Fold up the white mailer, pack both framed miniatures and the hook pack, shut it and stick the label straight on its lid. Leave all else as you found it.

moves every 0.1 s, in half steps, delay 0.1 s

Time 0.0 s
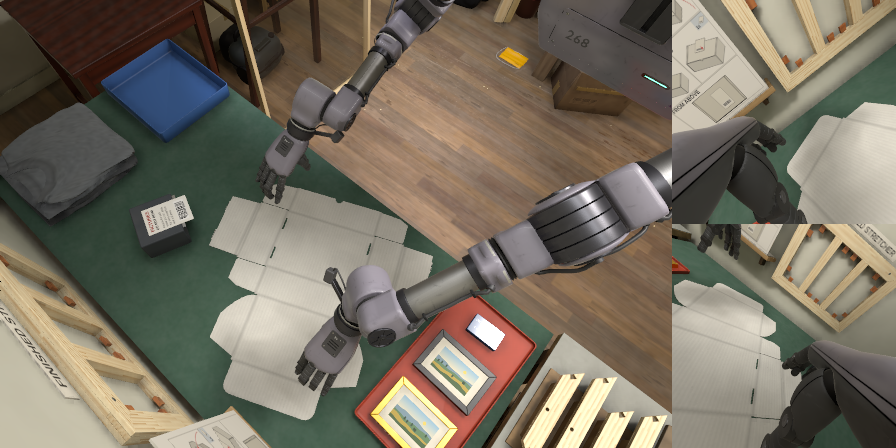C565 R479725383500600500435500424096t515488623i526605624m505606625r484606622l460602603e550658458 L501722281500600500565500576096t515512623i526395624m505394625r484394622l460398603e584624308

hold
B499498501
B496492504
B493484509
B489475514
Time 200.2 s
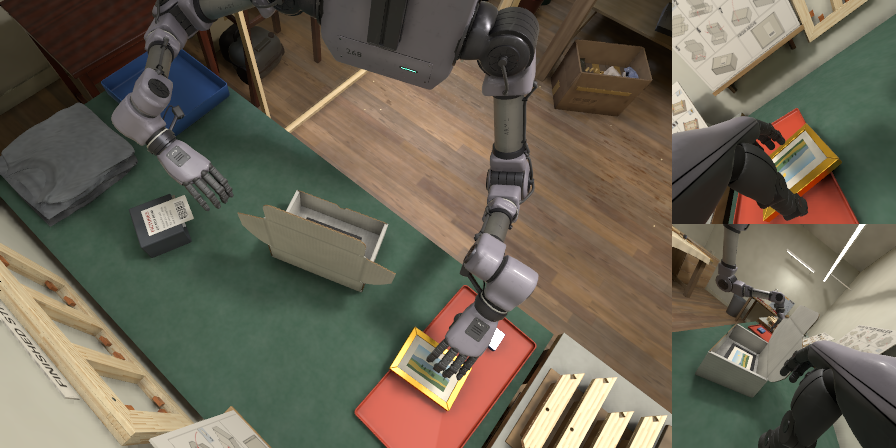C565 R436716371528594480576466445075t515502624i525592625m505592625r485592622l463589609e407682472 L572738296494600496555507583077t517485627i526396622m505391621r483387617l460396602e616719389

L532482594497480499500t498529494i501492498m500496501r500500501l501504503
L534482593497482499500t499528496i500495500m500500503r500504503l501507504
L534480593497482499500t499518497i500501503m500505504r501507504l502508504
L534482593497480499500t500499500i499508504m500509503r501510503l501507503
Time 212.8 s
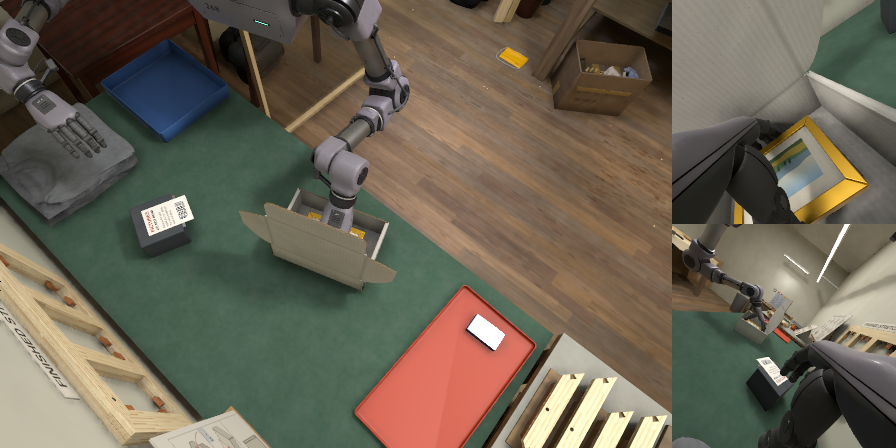C565 R356716403528594480576466444075t515502624i525592625m505592625r485592622l463589609e328682504 L503755359502600505536495593096t515522619i527383617m505381617r483381614l458387595e542720452

hold
hold
hold
L503498496
hold
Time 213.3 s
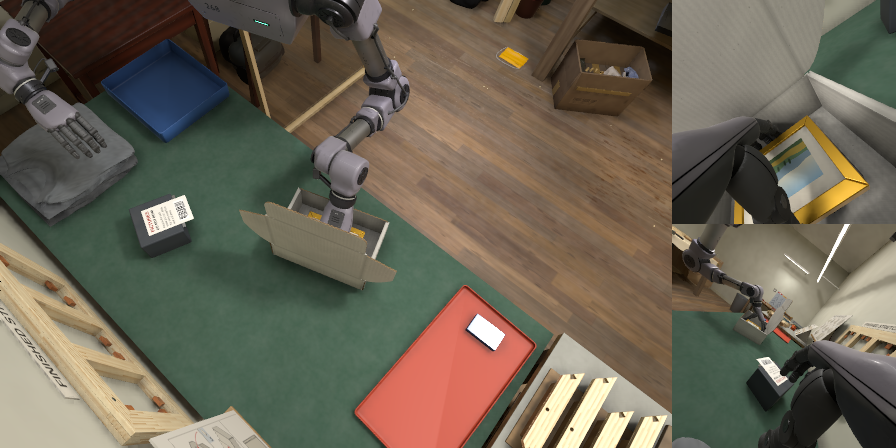C565 R356716403528594480576466444075t515502624i525592625m505592625r485592622l463589609e328682504 L503755359502600505536495593096t515523619i527383617m505381617r483381614l458387595e542720452

hold
hold
hold
L500464500
L500428500
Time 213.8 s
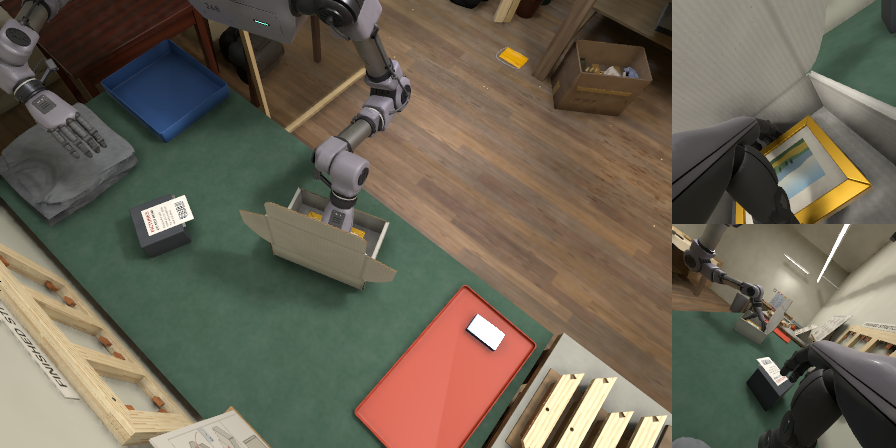C565 R356716403528594480576466444075t515502624i525592625m505592625r485592622l463589609e328682504 L503755358502600505536495593096t515523619i527383617m505381618r483381614l458387595e543719452

L504408498495502503500
L507416496490500503500
L514432497483500507500
L513450500478500510500
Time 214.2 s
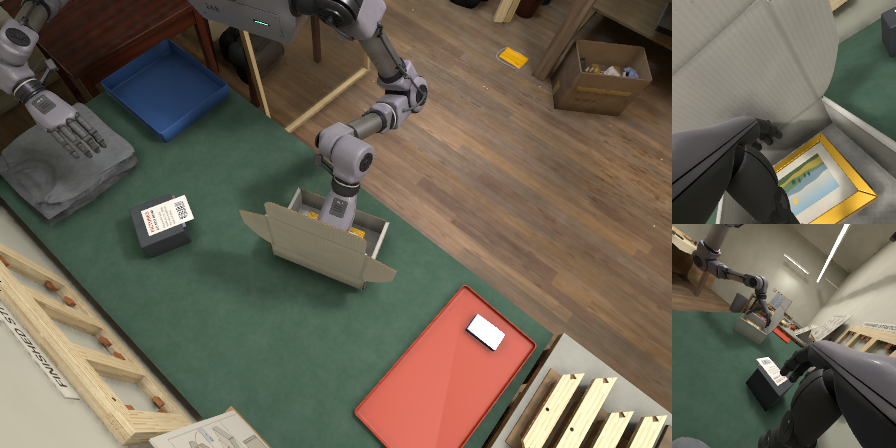C565 R356716403528594480576466444075t515502624i525592625m505592625r485592622l463589609e328682504 L504739358501600501536498593096t515523619i527383617m505381617r483381614l458387595e554713446

L510474502484502508500
L501492502
hold
L497500499
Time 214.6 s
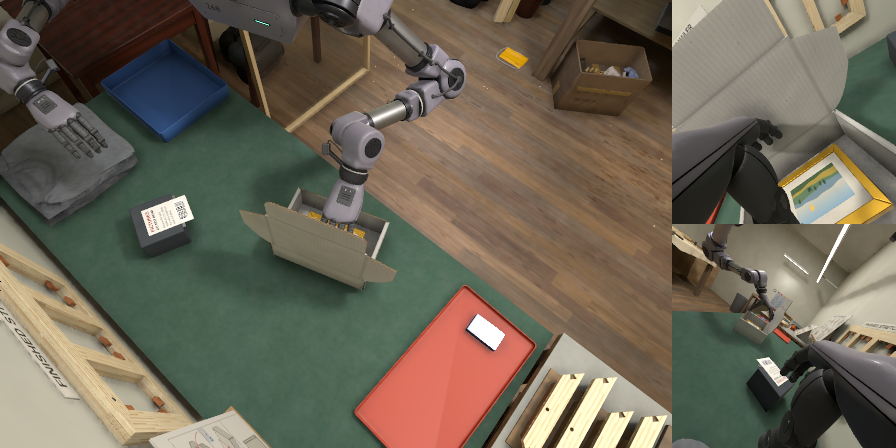C565 R356716403528594480576466444075t515502624i525592625m505592625r485592622l463589609e328682504 L505732357496599491536510593096t515523619i527383617m505381617r483381614l458387595e571698444

hold
hold
B500501500
B499505500
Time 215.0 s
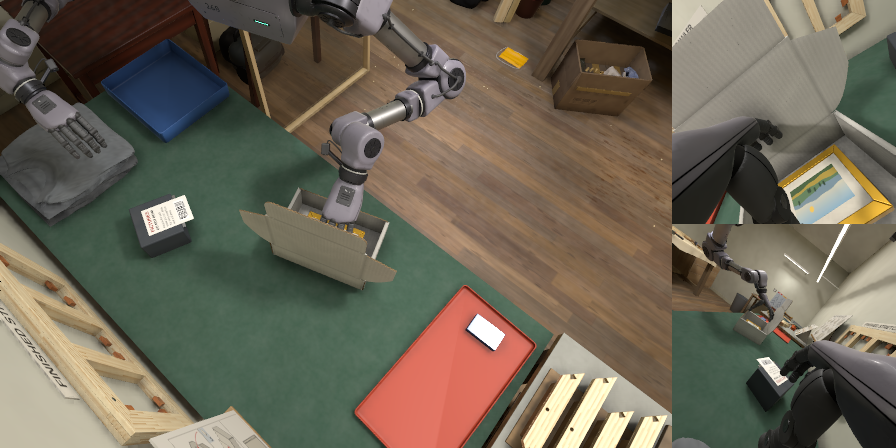C565 R356716403528594480576466444075t515502624i525592625m505592625r485592622l463589609e328682504 L505732357496599491536510593096t515523619i527383617m505381617r483381614l458387595e571698444

B498513500
B497523500
B496532499
B495541499
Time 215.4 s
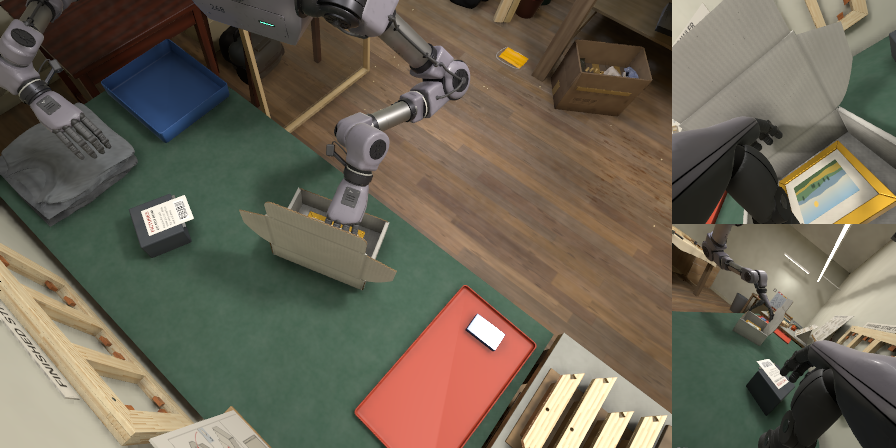C565 R362716401528594480576466444075t515502624i525592625m505592625r485592622l463589609e336682503 L511732356496599491536510593096t515523619i527383617m505381617r483381614l458387595e579698442

B494549499
B493556499
B492561499
B491567499
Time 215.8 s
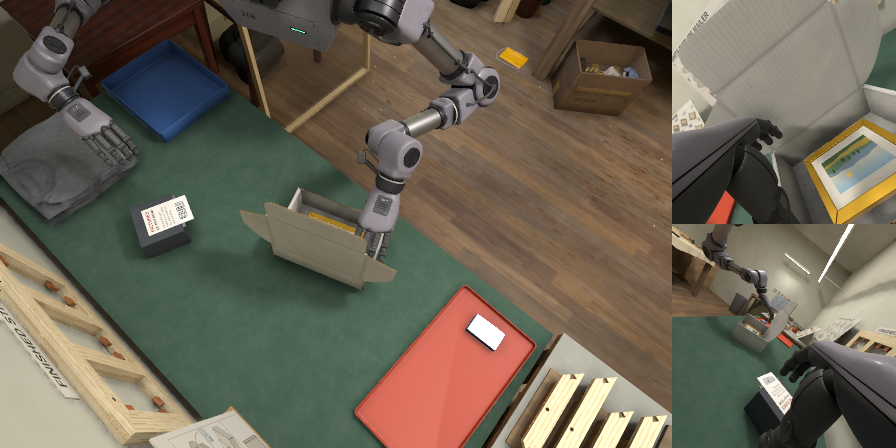C565 R382716397527594479576466444075t515502624i525592625m505592625r485592622l463589609e358682498 L531732351496599491536510593096t515523619i527383617m505381617r483381614l458387595e601698436

B491569499
B491571498
B491573498
B491571499
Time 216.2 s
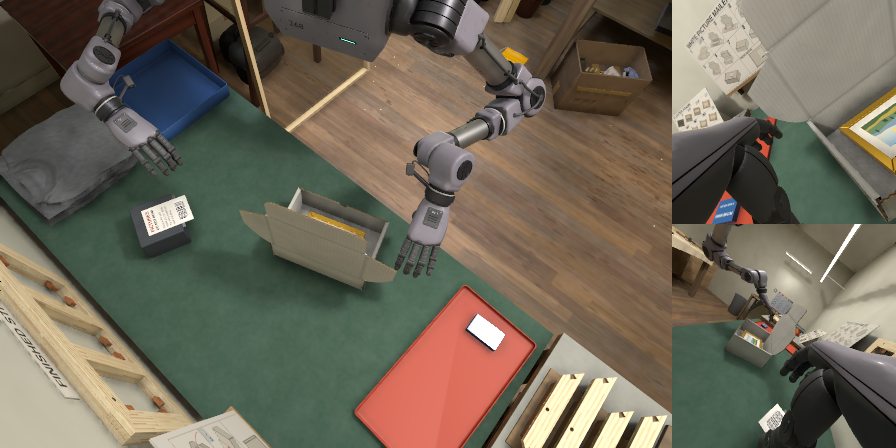C565 R410716390527594479575466444075t515502624i525592625m505592625r485592622l463589609e388682491 L559732343496599491537510592096t515523619i527383617m505381617r483381614l458387595e630698429

B491569499
B491566499
B491562499
B492556499
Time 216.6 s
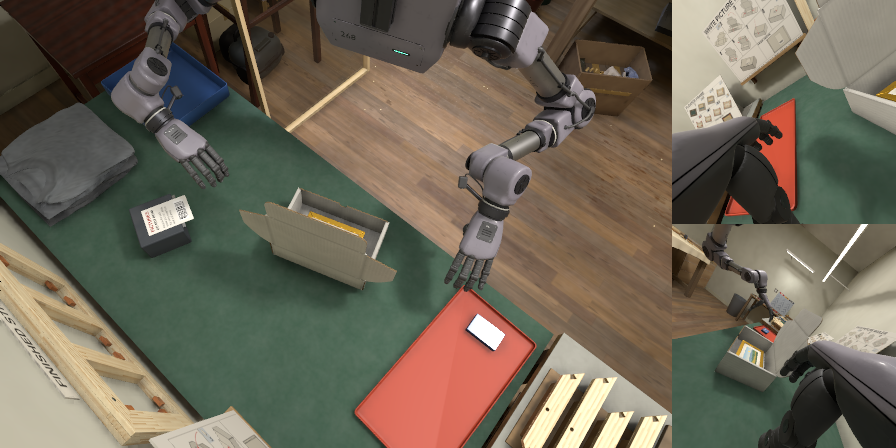C565 R438716383527594479575466444075t515502624i525592625m505592625r485592622l463589609e415682485 L587732336496599491537510592096t515523619i527383617m505381617r483381614l458387595e657698422

B494550499
B495542499
B496533499
B497523500
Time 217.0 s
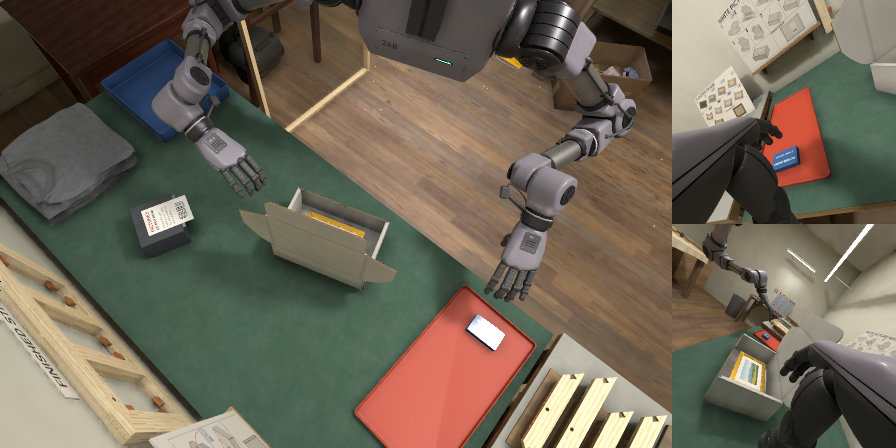C565 R458716379527594479575466443075t515502624i525592625m505592625r485592622l463589609e433682480 L607732331496599491537510592096t515523619i527383617m505381617r483381614l458387595e675698417

B498514500
hold
hold
hold
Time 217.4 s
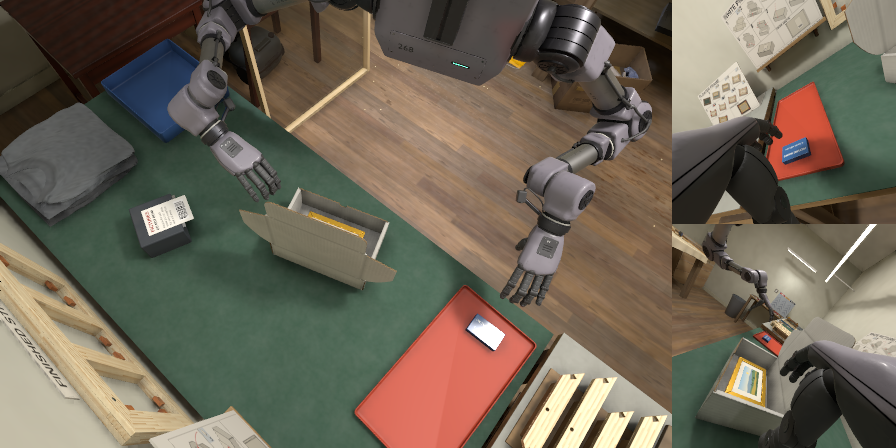C565 R463716378527594479575466443075t515502624i525592625m505592625r485592622l463589609e436682480 L611732330496599491537510592096t515523619i527383617m505381617r483381614l458387595e678698416

hold
hold
hold
hold
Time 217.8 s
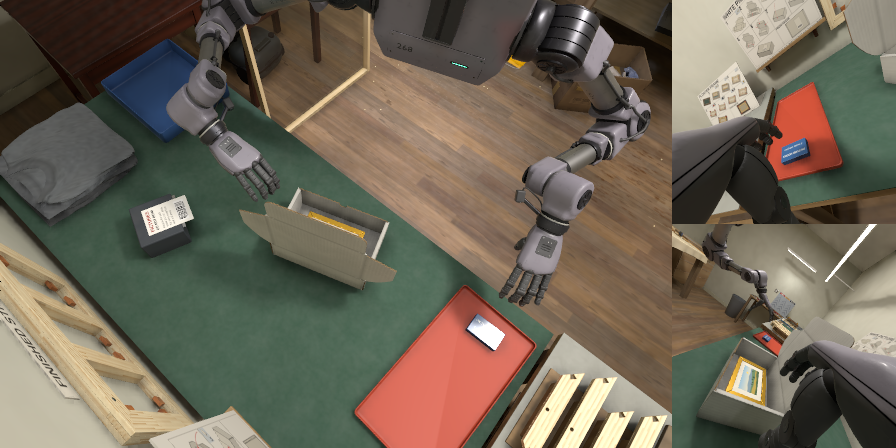C565 R462716378527594479575466443075t515502624i525592625m505592625r485592622l463589609e436682480 L611732330496599491537510592096t515523619i527383617m505381617r483381614l458387595e678698416

L487514466502510499500t500502498i500501501m500502502r500502502l501502502
L475528432504520498500t500498499i499504503m500505504r501506504l501505504
L463534413505524497500t500495502i499508505m500508506r501509506l502508506
L464532415504526495500t500491504i499510506m500510506r501510506l502509506
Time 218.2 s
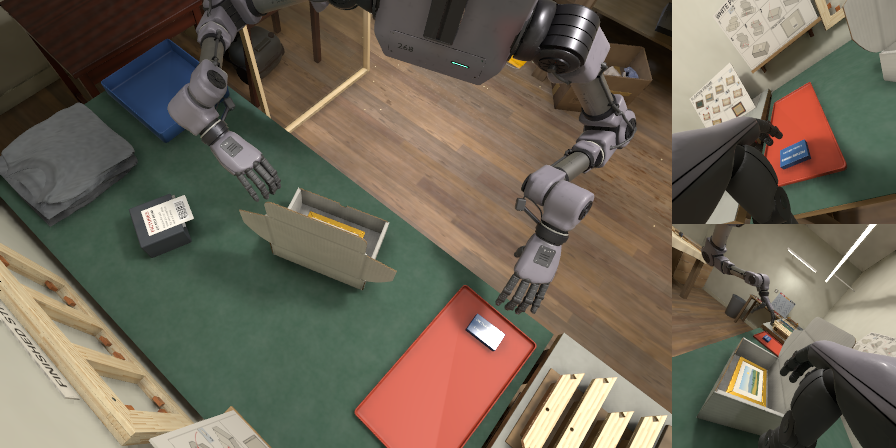C565 R462716378527594479575466443075t515502624i525592625m505592625r485592622l463589609e436682480 L608736321496600493546508589096t515522618i527386619m505385620r483385617l459390598e664711409

L466534419504526495500t500490505i499510505m500511504r501510504l502509506
L468538422505524497500t500494503i499511503m500511502r501511502l502508505
L474552439505516497500t500498501i499511501m500511500r501511501l502508504
L485564463506510494500i499506500m500511500r501511500l502508504
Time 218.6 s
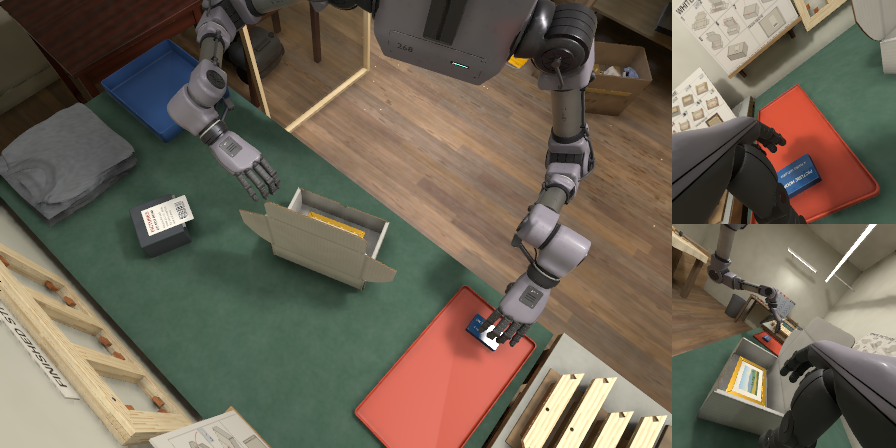C565 R462716378527594479575466443075t515502624i525592625m505592625r485592622l463589609e436682480 L601743305497600498561503580096t515513623i525400625m505398625r484399622l461402605e646719395

L494550485t500497501i500505500m500505500r500504500l500502501
L497522495501502497500t500494502i500504500m500504500r500504500l500502501
Lt500491502l500501500
Lt500492501
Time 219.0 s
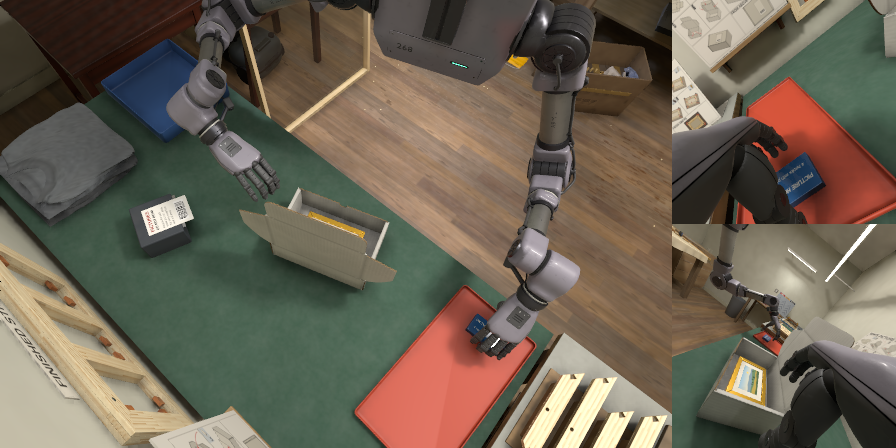C565 R462716378527594479575466443075t515502624i525592625m505592625r485592622l463589609e436682480 L599751302500600500563500577087t515509624i525407625m505407625r485407622l462407608e640721394

Ll500501500
Lt500496500
Lt499496500
Lt500496500i500503500m500502500
L500508500t500499500i500501500m500501500
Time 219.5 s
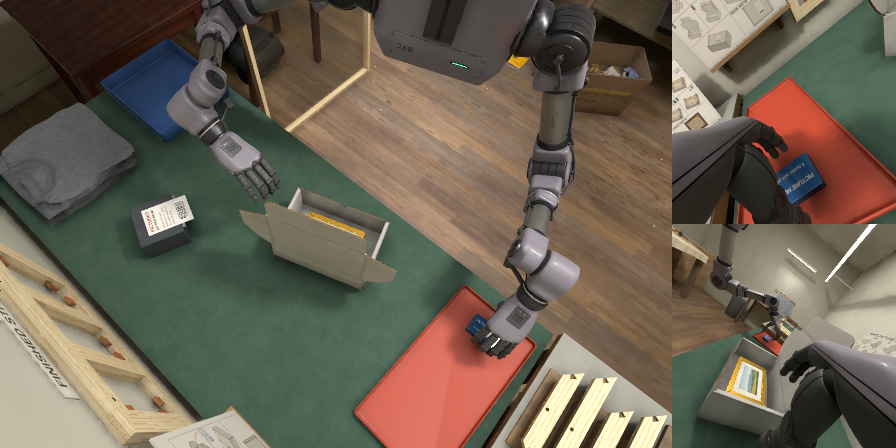C565 R462716378527594479575466443075t515502624i525592625m505592625r485592622l463589609e436682480 L599751302500600500563500578077t515500625i525408625m505408625r485408622l463409608e640721394

L500520500i500499500m500499500
L500532500m500499500
L502534499i500499500
L502526499
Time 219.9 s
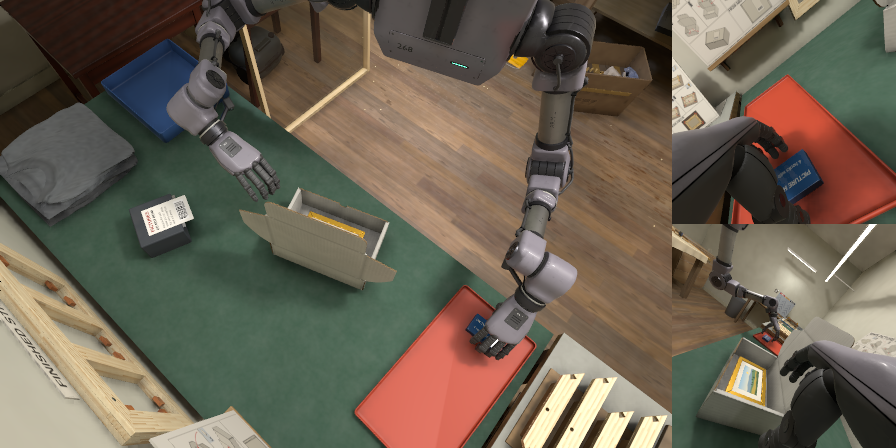C565 R462716378527594479575466443075t515502624i525592625m505592625r485592622l463589609e436682480 L599755302500600500563500578076t515499625i525408625m505408625r485408622l463409608e639721395

L500514500t500499500
hold
hold
L502506504t500499500i500502500m500502501r500501500l501506502
Lt500496500i499506500m500506501r500505500l502510502
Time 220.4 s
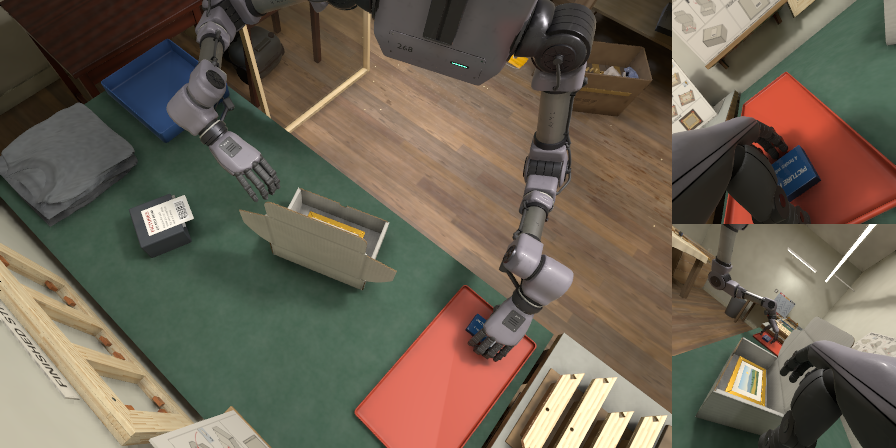C565 R462716378527594479575466443075t515502624i525592625m505592625r485592622l463589609e436682480 L599758301500600500563500578076t515500625i525408625m505409625r485408622l463409608e639722396

Lt500492500i499509500m500509501r501508500l502512501
Lt500489500i499510500m500512500r501510500l502511500
Lt500489500i499511500m500512500r501510500l502509500
Lt500489500i499511500m500512500r501510500l502509500
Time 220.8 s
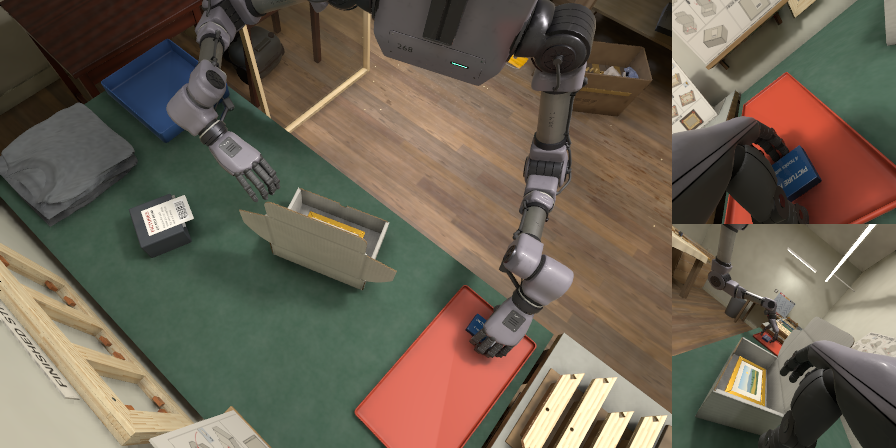C565 R462716377527594479575466443075t515502624i525592625m505592625r485592622l463589609e436682480 L600757301500600500563501578061t515494624i524419625m505418625r486418622l466424610e639722396

Lt500489500i499511500m500511500r501511500l501504500
Lt500489500i500505500m500505500r500505500l501503500
Lt500499500i500501500m500500499r500505500
Lt500494499i500502499m500500499r500501499
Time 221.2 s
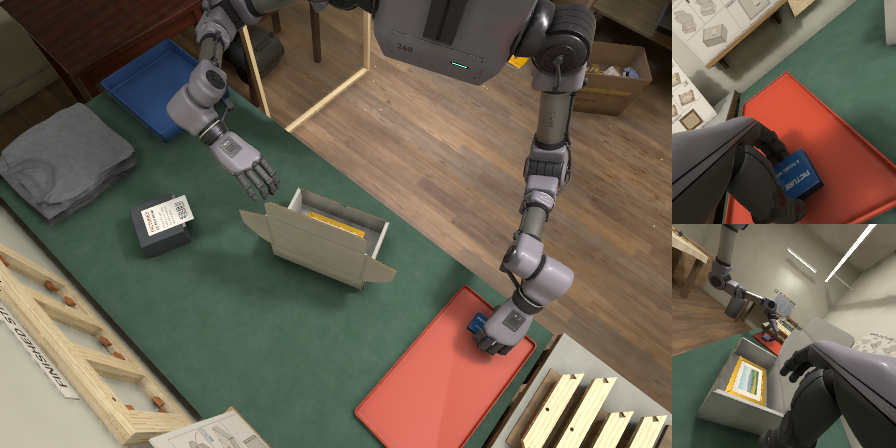C565 R462716377527594479575466443075t515502624i525592625m505592625r485592622l463589609e436682480 L599757301500600500563500578047t515489625i523427626m505427625r487427622l467430610e639722396

Lt500490499i500505499m500502499r500502499
Lt501487499i500506499m500503500
Lt501488499r500501500
Lt501487499i499507499m500504500l500502500
L499506503
L499496503
L500478504
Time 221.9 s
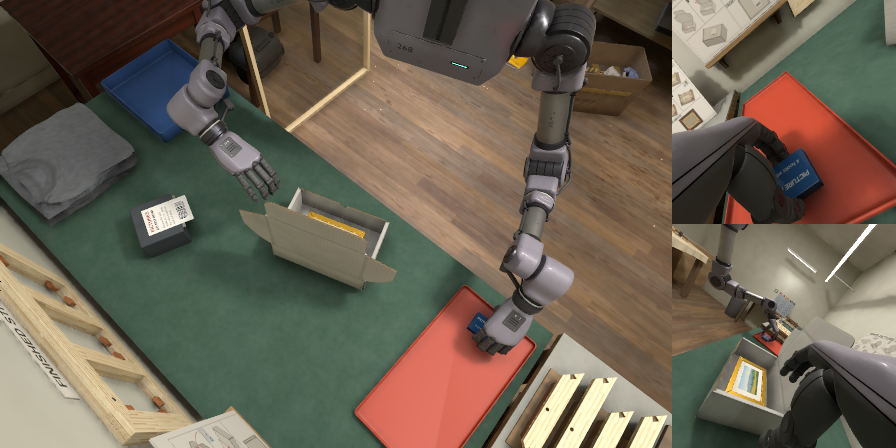C565 R462716378527594479575466443075t515502624i525592625m505592625r485592622l463589609e436682480 L600757301500600500563500578046t515488624i523427625m505427625r487427622l468432610e639722396

L502440508496498502500
L505408518494492506500
L509410543492480506500
L514426569492470506500
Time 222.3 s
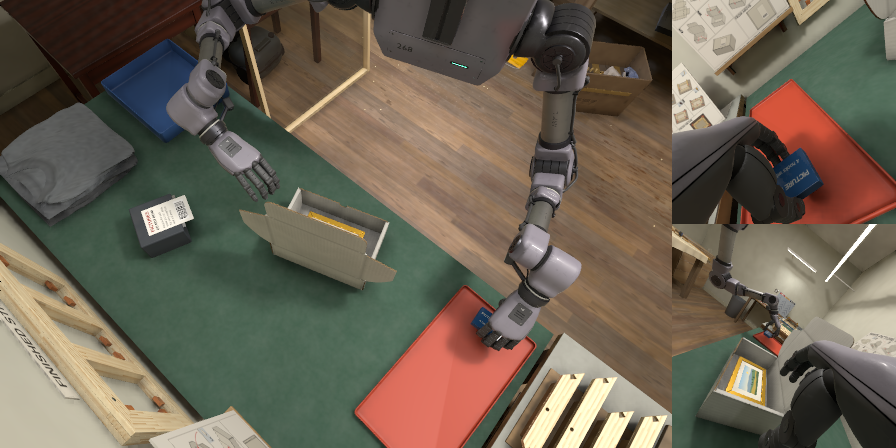C565 R462716378527594479575466443075t515502624i525592625m505592625r485592622l463589609e436682480 L600747303498600498561503579045t515487624i523427625m505427626r487427622l468433610e644720396

L516444585494464506500
L514452581493464504500
L509470552495476503500
L503490519
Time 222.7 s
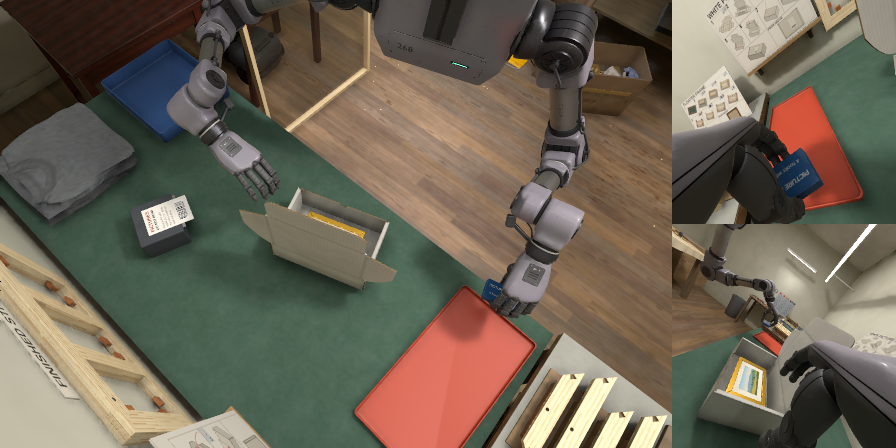C565 R462716378527594479575466443075t515502624i525592625m505592625r485592622l463589609e436682480 L603732320496599490539511592045t515487624i523427625m505427626r487427622l468433610e651719412

hold
hold
hold
hold
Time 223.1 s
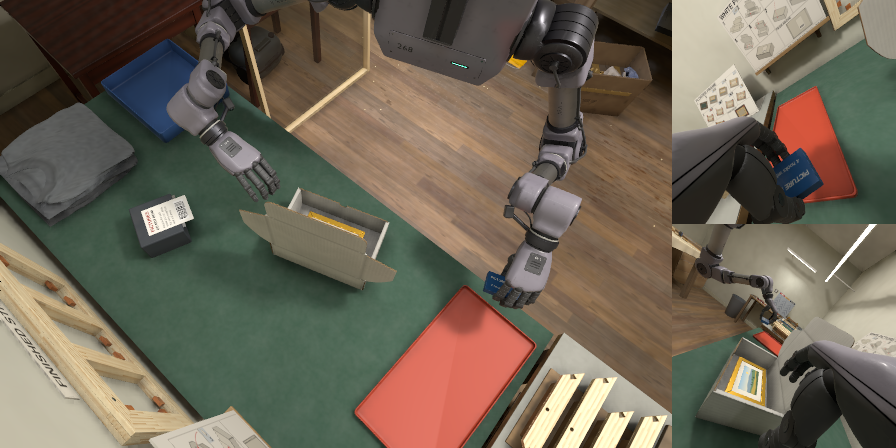C565 R462716378527594479575466443075t515502624i525592625m505592625r485592622l463589609e436682480 L603732321496599490537511592045t515487624i523427625m505427626r487427622l468433610e651719412

L498502501
L496502502
hold
hold
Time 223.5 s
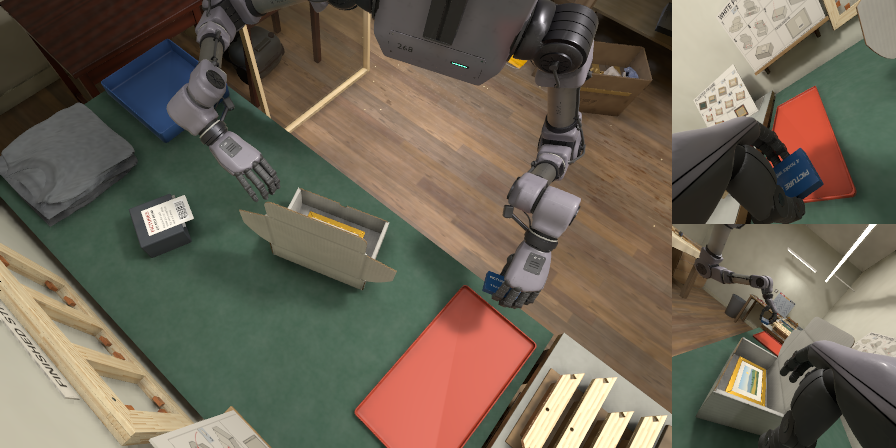C565 R462716378527594479575466443075t515502624i525592625m505592625r485592622l463589609e436682480 L603732321496599490537511592045t515487624i523427625m505427626r487427622l468433610e650720413

hold
B500499500
B500495500
B500487500
